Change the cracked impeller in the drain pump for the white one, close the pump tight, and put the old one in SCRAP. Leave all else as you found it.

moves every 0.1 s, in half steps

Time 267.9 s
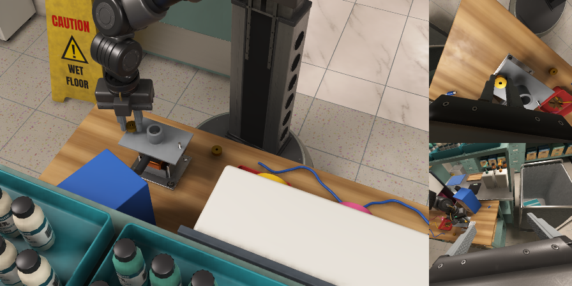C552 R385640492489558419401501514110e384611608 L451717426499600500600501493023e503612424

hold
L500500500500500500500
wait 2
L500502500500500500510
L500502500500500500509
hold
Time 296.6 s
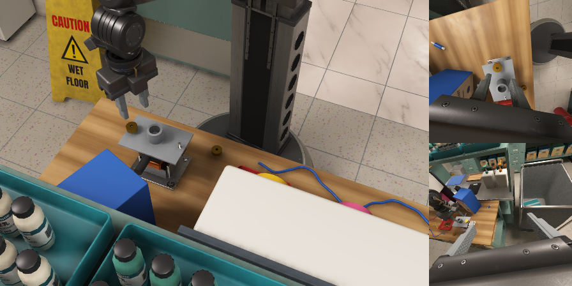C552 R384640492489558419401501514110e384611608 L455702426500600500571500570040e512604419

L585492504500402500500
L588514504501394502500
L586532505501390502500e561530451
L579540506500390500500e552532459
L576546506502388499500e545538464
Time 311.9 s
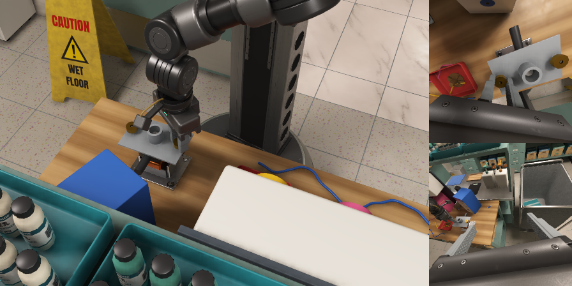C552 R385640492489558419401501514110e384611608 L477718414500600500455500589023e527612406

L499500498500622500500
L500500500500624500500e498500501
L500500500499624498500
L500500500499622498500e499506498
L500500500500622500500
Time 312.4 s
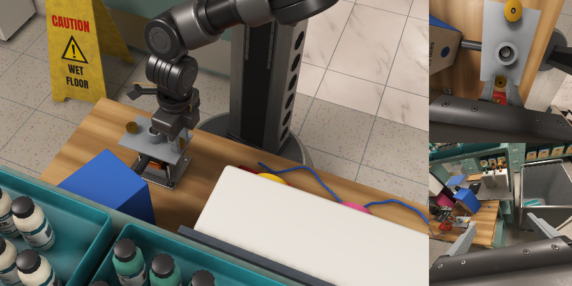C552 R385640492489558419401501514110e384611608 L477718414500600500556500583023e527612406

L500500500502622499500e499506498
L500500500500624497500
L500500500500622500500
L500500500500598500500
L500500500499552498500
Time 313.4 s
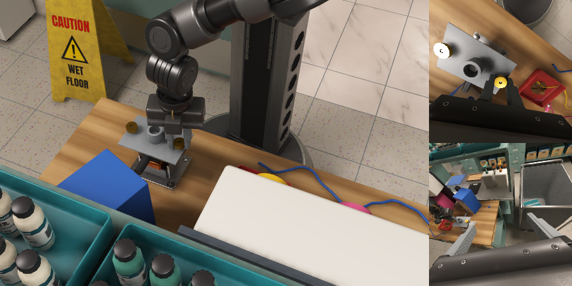C552 R385640492489558419401501514110e384611608 L477718414500600500600500490032e526610407

hold
hold
L500500500500492500500
L500500500500452500500
L500500500500408500500
L500500500500384500500
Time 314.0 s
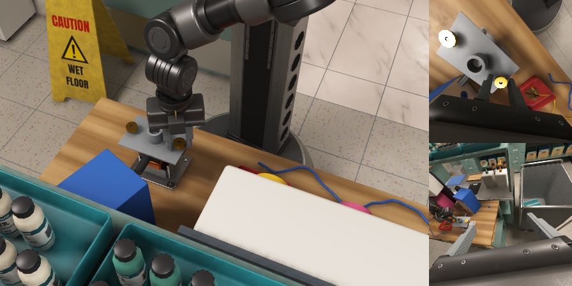C552 R385640492489558419401501514110e384611608 L477718414500600500598500521032e527611406

L503500500500378500500
L502500499500378500500
L500500500500376503500
L500500500498378501500
L501500502500378500500
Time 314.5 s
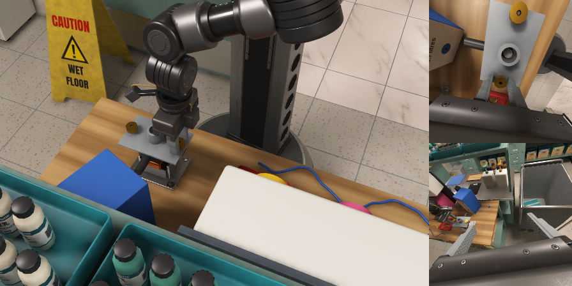C552 R385640492489558419401501514110e384611608 L477718414500600500531500595032e530618403

L500500500500376500500e505520493
L500500500498376501500
L500500500498376501500
L501500502501376502500
L500500500501378502500e503506498
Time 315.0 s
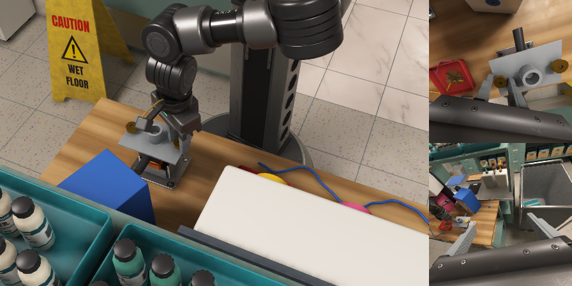C552 R385640492489558419401501514110e384611608 L477718414500600500432500573032e531624401

L500500500500380500500e498496501
L500500500500378500500
L500500500500378500500e500500500
L500500500498378501500e498496501
L500498500498378501500e498496501
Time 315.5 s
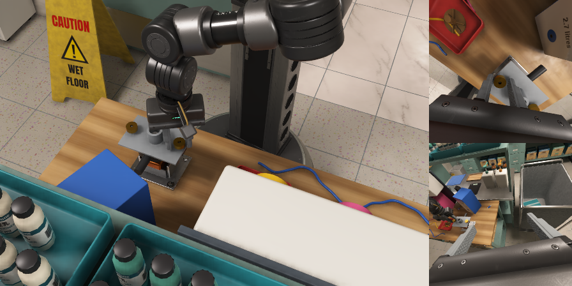C552 R385640492489558419401501514110e384611608 L477718414500600500403500477032e531624401

L501500502500376500500e500498500
L502500499500376500500
L500500500500376500500e498496501
L500502500501378502500e498498501
L500500500501378502500
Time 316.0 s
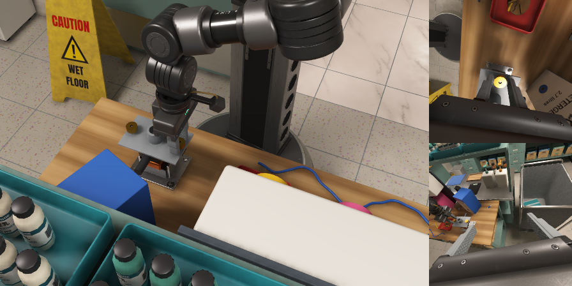C552 R385640492489558419401501514110e384611608 L477718414500600500472500404032e531624401

L501500502500378500500e500498500
L502500499500376500500
L500498500498386501486e500502500
L500500500500424500500
hold
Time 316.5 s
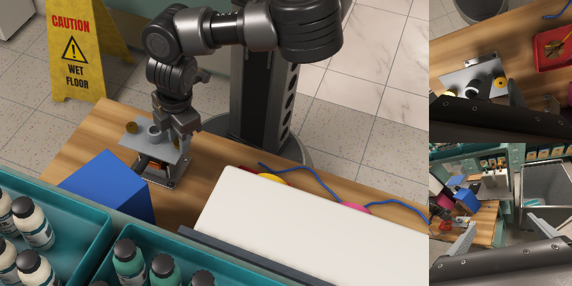C552 R385640492489558419401501514110e384611608 L477718414500600500562500422028e531625401

hold
hold
hold
L500500500500508500493
L500500500500546500500
L500500500500590500504
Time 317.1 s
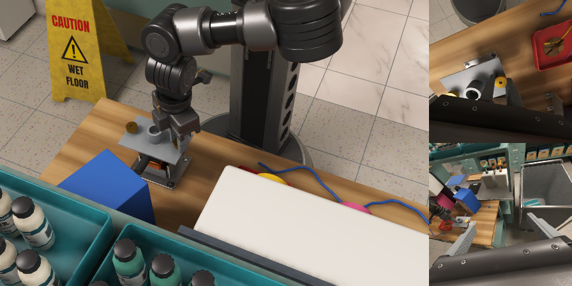C552 R385640492489558419401501514110e384611608 L477718414500600500548500412023e531625401

L500500500500616500500e497478505
L500500500500624500500
L500500500500624500500
L502500499500624500500e490476510
L502500499500622497500
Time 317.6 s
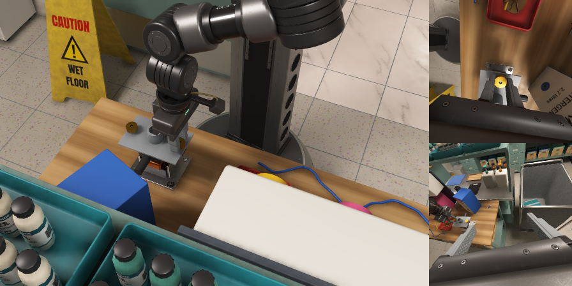C552 R385640492489558419401501514110e384611608 L477718414499600500447500415023e530620402

L502500499499624498500
L502500499499622498500e489478512
L502500499500622500500
L502500499499624498500e488472514
L500500497499624498500
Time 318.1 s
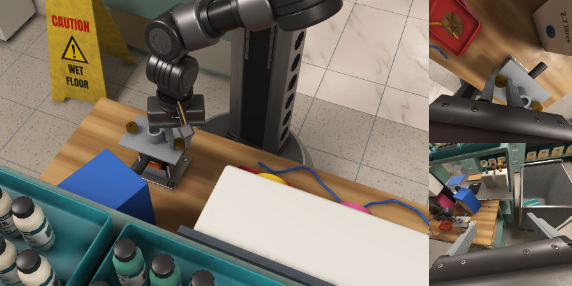C552 R385640492489558419401501514110e384611608 L477718414500600500400499504023e528614405

L500500497499622498500e492494506
L499500498499624498500
L499500498500624497500e497504500
L499502498499624498500
L499502498499624498500e500500500
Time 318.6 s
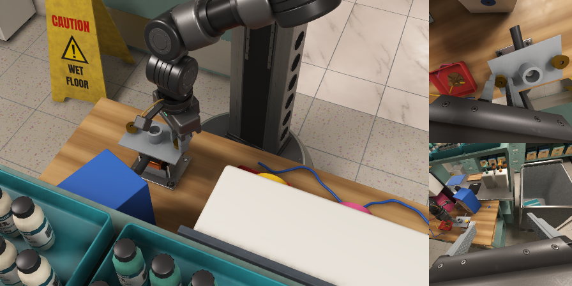C552 R385640492489558419401501514110e384611608 L477718414500600500455500589023e527612406

L499502498500624500500
L499502498500622500500e499508498
L499502498499624498500
L497502500499624498500e497504500
L498502501499624498500e496504501
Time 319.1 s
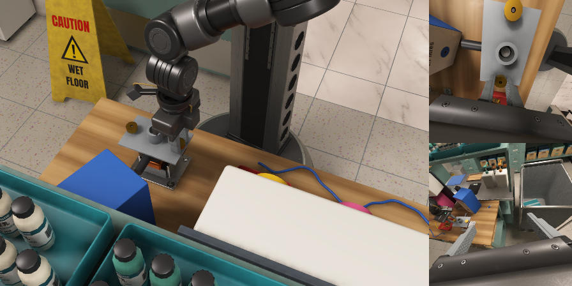C552 R385640492489558419401501514110e384611608 L477718414500600500556500583023e527612406

L498502501502622499500
L498502501502622499500e500502500
L498502501502622499500
L498502501502616499500
L500502500500576500500
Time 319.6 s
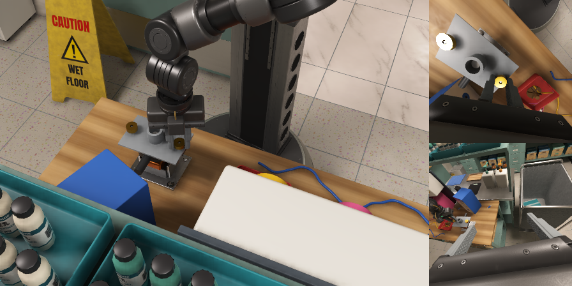C552 R385640492489558419401501514110e384611608 L477718414500600500600500497023e527611407

L500502500500532500500
hold
hold
L500502500499500498510
L500502500499500498509
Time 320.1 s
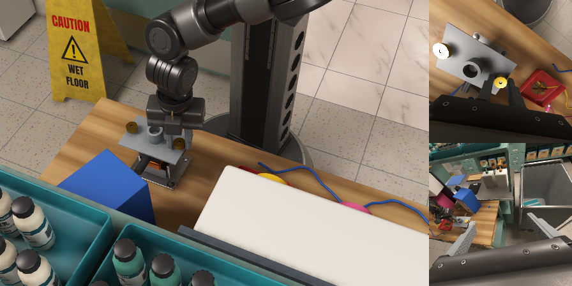C552 R385640492489558419401501514110e384611608 L477718414500600500599500490033e526610407

L500500500500498500500
hold
L501498502500492500500
L500500500500452500500
L500500500500408500500
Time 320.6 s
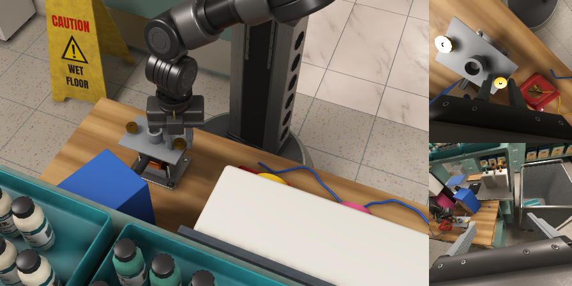C552 R385640492489558419401501514110e384611608 L477718414500600500599500511032e526611407

L500500500500382500500
L500500500500378500500
L500500500498376501500
L500500500498374501500
L500500500500376503500e510520490
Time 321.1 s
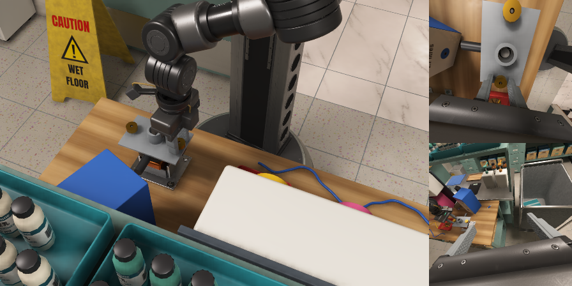C552 R385640492489558419401501514110e384611608 L477718414500600500539500592032e529618403

L500500500501376502500
L500500500500376500500
L501502502500376500500
L500500500498376501500
L501500502498374501500e503522495
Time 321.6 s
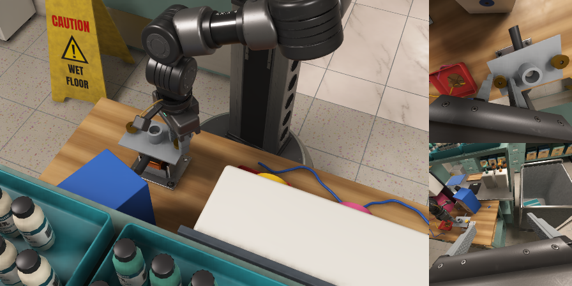C552 R385640492489558419401501514110e384611608 L477718414500600500437500578032e531624401

L500500500500376500500e500500500
L500500500500378500500
L500498500500376500500e498498501
L500500500498376501500e500498500
L502500499498376501500
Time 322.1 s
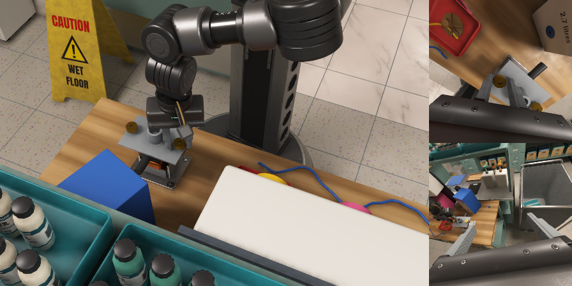C552 R385640492489558419401501514110e384611608 L477718414500600500401500483032e531624401

L502500499501374502500e498498501
L501500502501374502500e498498501
L500498500500376500500
L501502502500376500500e498500501
L502500499500384500486
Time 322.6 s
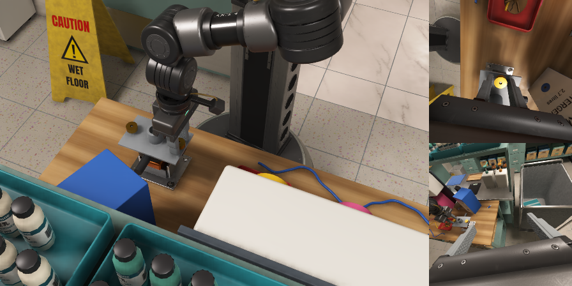C552 R385640492489558419401501514110e384611608 L477718414500600500468500405032e531625401

L500498500498422501500
hold
L500500500500494500500
L500500500500508500500e497494502
L500500500500548500493e500482503
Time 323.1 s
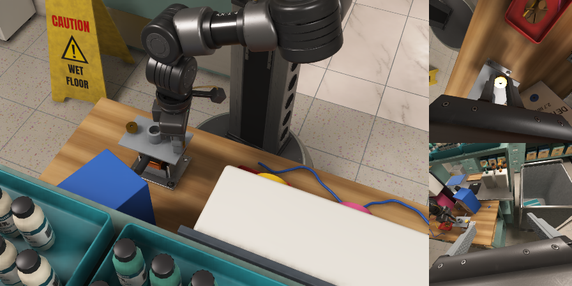C552 R385640492489558419401501514110e384611608 L477718414500600500487500401024e531625401

L500500500500592500500
L500500500502618499504
L500500500502626499500
L500500500502624499500e492474509
L500500500499624498500
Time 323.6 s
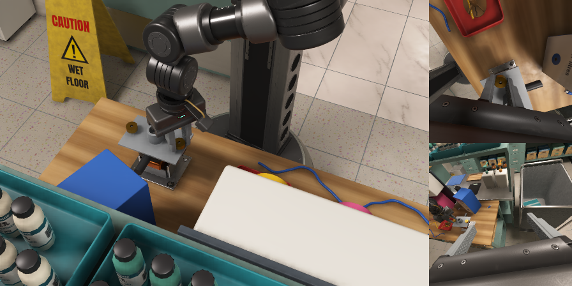C552 R385640492489558419401501514110e384611608 L477718414500600500409500458023e530620402

L500500500499624498500
L500500500499626498500e487478513
L500500500502626499500
L500502500500624497500e488472514
L500502500499624498500
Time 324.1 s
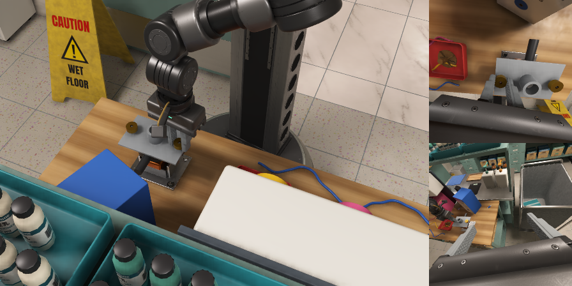C552 R385640492489558419401501514110e384611608 L477718414500600500420500560023e528614405

L499502498500624500500e494494505
L499502498500626500500
L499502498499622498500e499506498
L500502500499624498500
L500502500500624500500e502502499
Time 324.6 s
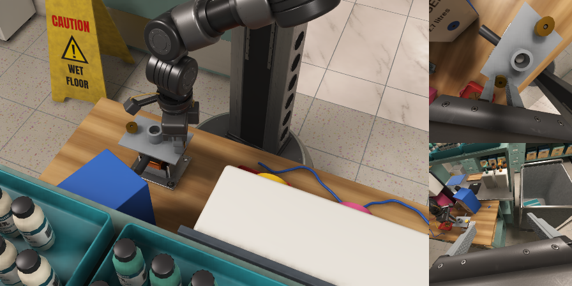C552 R385640492489558419401501514110e384611608 L477718414500600500514500599023e527612406

L500502500500626500500e498498501
L500502500500624500500e502508496
L500502500500624497500
L500502500500624497500e497506500
L500502500499624498500
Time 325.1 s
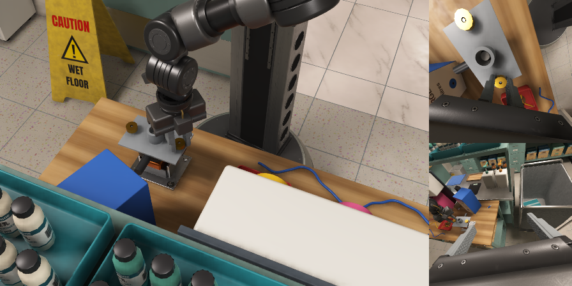C552 R385640492489558419401501514110e384611608 L477718414500600500594500535023e527612406

L500502500500616500500
L500502500502576499500
L500502500502534499500
hold
hold
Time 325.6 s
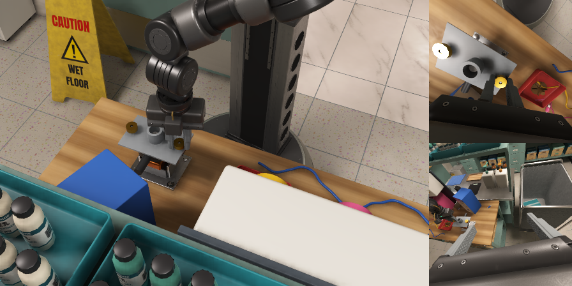C552 R385640492489558419401501514110e384611608 L477718414500600500600500490023e526611407

L500502500500498500510
L500502500500498500509
hold
hold
L500498500500492500500
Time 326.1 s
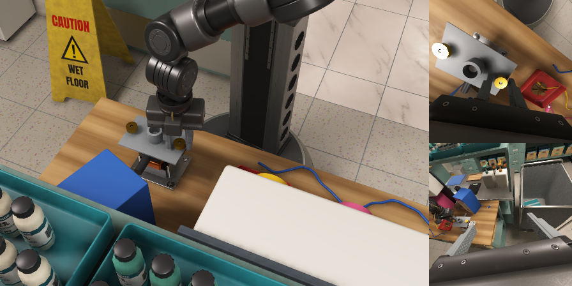C552 R385640492489558419401501514110e384611608 L477719414500600500600500491032e526611407

L500498500500452500500
L500500500500408500500
L500500500500382500500
L500500500500378500500
L502500499498378501500
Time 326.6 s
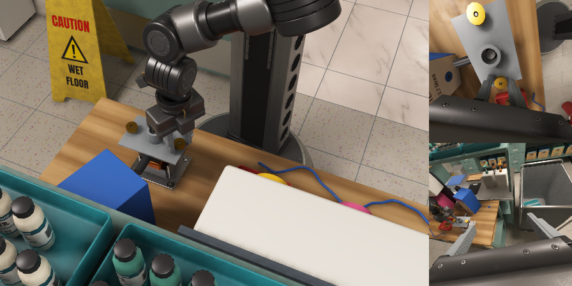C552 R385640492489558419401501514110e384611608 L477718414500600500574499567032e528615404

L502500499498374501500
L501500502500376500500
L500500500500374500500
L500500500498376501500
L500500500498374501500e505522493
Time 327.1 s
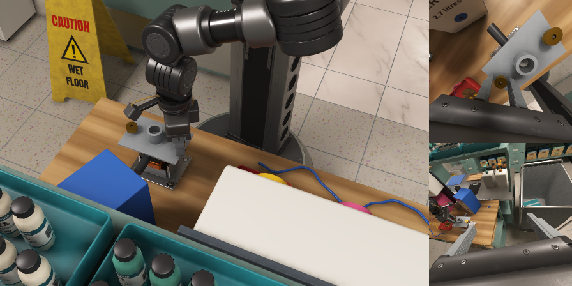C552 R385640492489558419401501514110e384611608 L477718414500600500476500597032e531622402

L501500502500376500500
L500500500501376502500e502506499
L500500500498376501500e498498501
L500500500498376501500
L501500502500376500500e500498500
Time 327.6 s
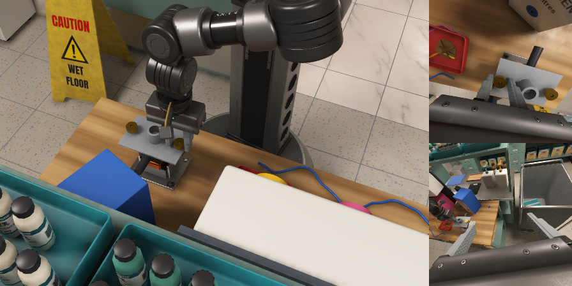C552 R385640492489558419401501514110e384611608 L477718414500600500403500525032e531625401

L500500500501376502500
L499498498500376500500e498494501
L500500500500376500500e498496501
L500500500498376501500
L501500502498374501500e502502499
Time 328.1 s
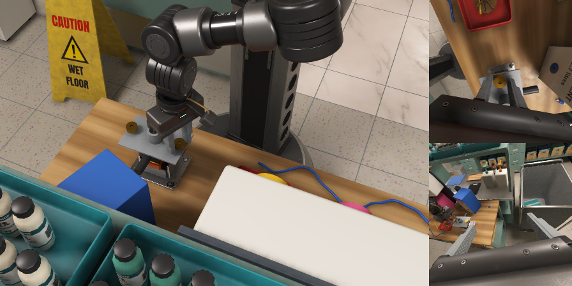C552 R385640492489558419401501514110e384611608 L477718414500600500431500427032e531625401

L503500500501376502500e498500501
L500498500501384502480
L500500500500424500500
L500500500500466500500
hold
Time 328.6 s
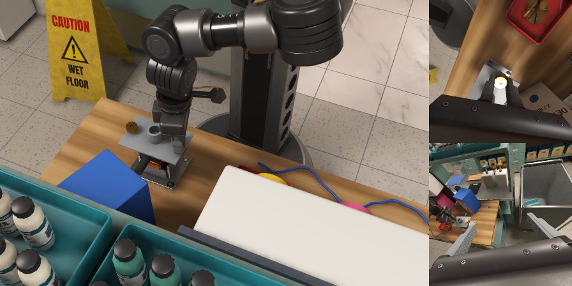C552 R385640492489558419401501514110e384611608 L477718414500600500491500400023e532626400

hold
hold
L500500500500546500500
L500500500500590500500e495478507
L500500500500614500500
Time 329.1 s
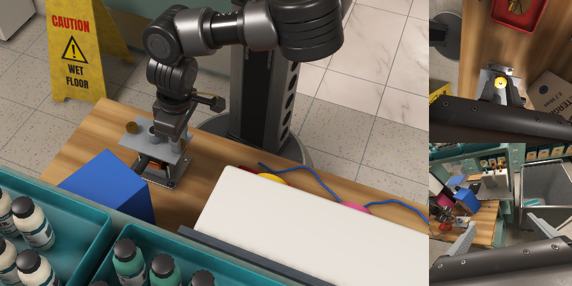C552 R385640492489558419401501514110e384611608 L477718414500600500455500411023e531624401

L500500500500616500500
L500500500499618498500
L500500500499616498500e490472510
L500500500499616498500
L500500500499618498500
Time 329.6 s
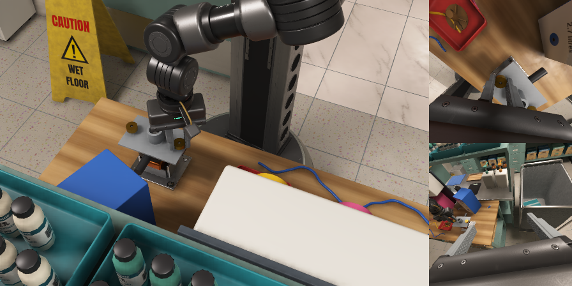C552 R385640492489558419401501514110e384611608 L477718414499600500400499491023e530618403

L500500500500616497500
L500500500500616497500e487476513
L500500500499616498500
L500500500499616498500
L500500500499616498500e492492506
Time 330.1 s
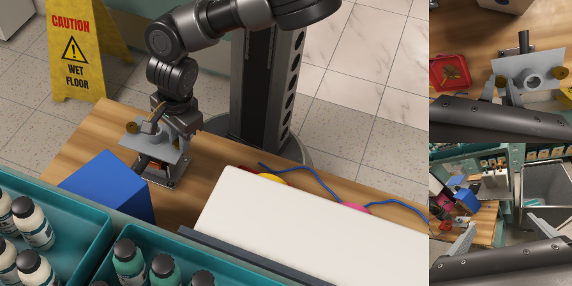C552 R385640492489558419401501514110e384611608 L477718414500600500438500578023e528613405

L500500500499616498500
L500500500499618498500e497498502
L500500500499616498500e498500501
L500500500499618498500
L500500500499610498500e497502500
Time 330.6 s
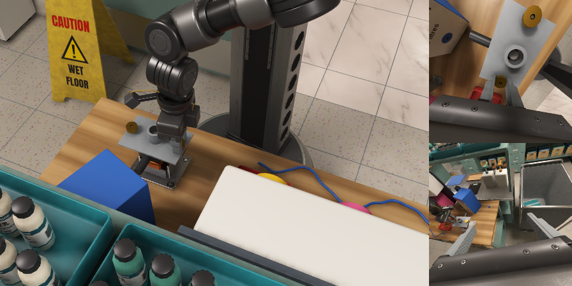C552 R385640492489558419401501514110e384611608 L477718414500600500533500594023e527612406

L500500500499582498500
L500500500500552500500
L500498500500534500500
L500498500500530500500
L500498500500530500500
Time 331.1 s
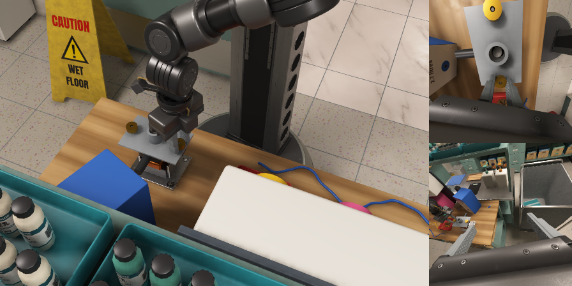C552 R385640492489558419401501514110e384611608 L477718414500600500569500572023e527612406

L500498500500528500500
L500498500500528500500e503504498
L500498500500528500500e505514493
L500498500500530500500
L500498500500528500500
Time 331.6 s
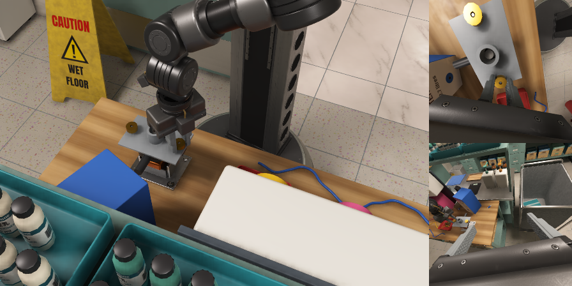C552 R385640491489558419401501514110e384611608 L477718414500600500584500554023e528613405

L500498500500522500500
L500498500500516500500
L500498500500514500500
L500498500500512500500
L500498500499512498500
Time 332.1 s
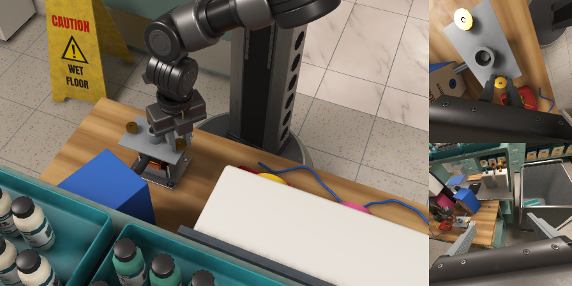C552 R385640492489558419401501514110e384611608 L477718414500600500590500544023e527613406

L500498500499512498500
L500498500500512500500
L500498500500512500500
L500500500500498500500
hold
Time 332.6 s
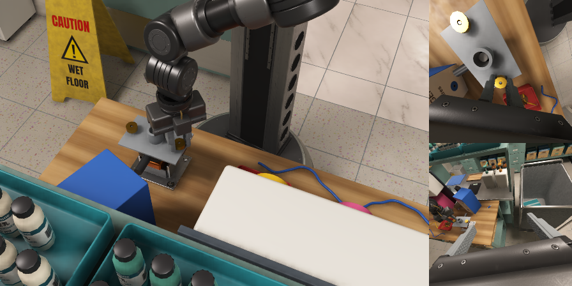C552 R385640492489558419401501514110e384611608 L477718414500600500592500540023e527612406

L500500500500494500500
hold
hold
L500500500500498500517
hold
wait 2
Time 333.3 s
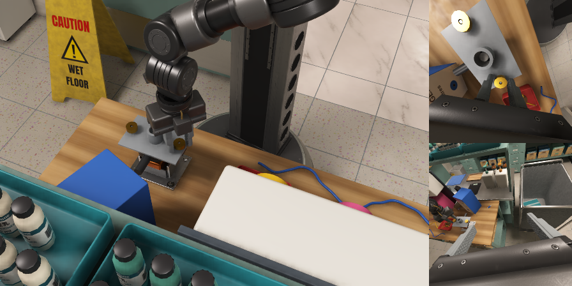C552 R385640492489558419401501514110e384611608 L477718414500600500591500541039e527612406

hold
hold
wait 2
L500476500
L501454502498494501500
L501436507495470509500
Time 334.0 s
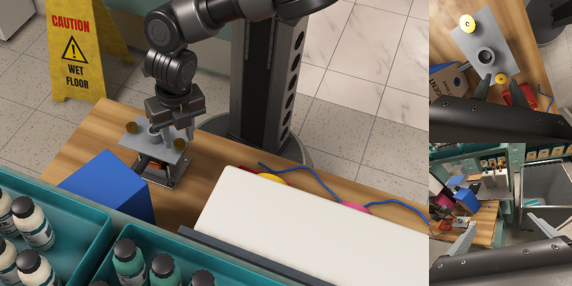C552 R384640491489558419401501514110e384611608 L477713414500600499590501544040e528609406

L501440514492442519540
L498446517492418529500
L500456516495406535500e544480491
L498464517500400541500e538484493
L496466521502400544500
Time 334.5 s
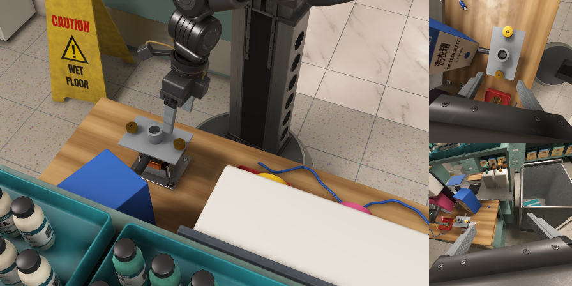C552 R385640491489558419401501514110e384611608 L477701418477596486533521592080e539603404

L497468522510400548500
L499466524514404550500
L501464527520406553500
L501462533521414552500e482468522
L502466534517442538500e475460530
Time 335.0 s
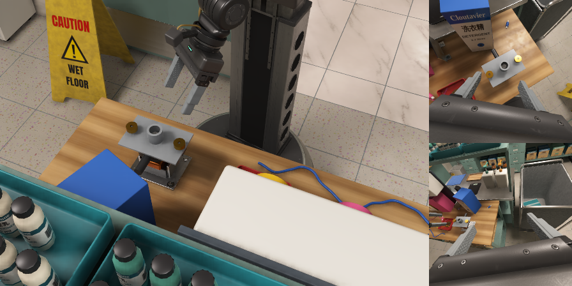C552 R385640491489558419401501514110e384611608 L477692425455584471452504587080e541599405

L504472530509470521500
L503484520
hold
hold
hold
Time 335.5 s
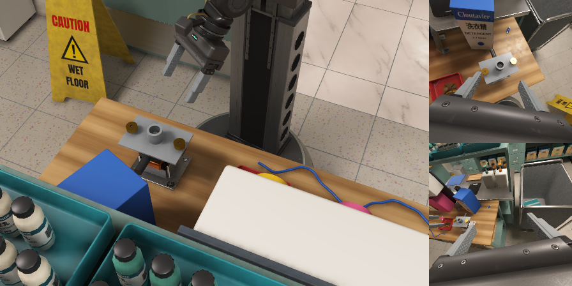C552 R385640492489558419401501514110e384611608 L477689429453583470445499584080e537594410

hold
hold
hold
hold
hold
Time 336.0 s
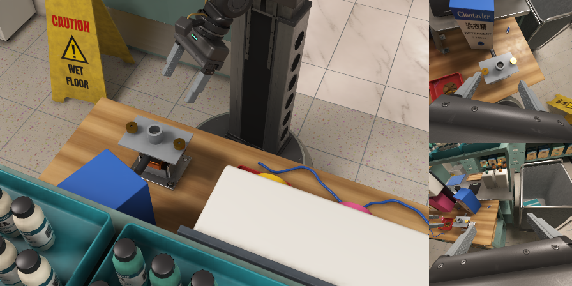C552 R385640492489558419401501514110e384611608 L477689429453583470445499584080e537594410

hold
hold
hold
hold
hold
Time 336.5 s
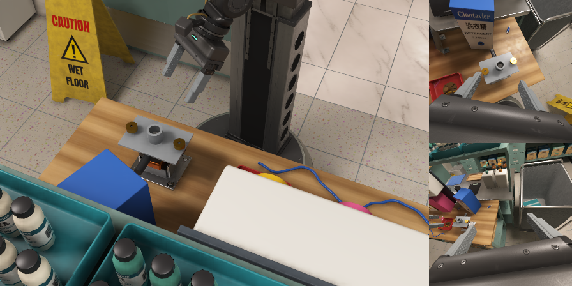C552 R385640492489558419401501514110e384611608 L477689429453583470445499584080e537594410

done
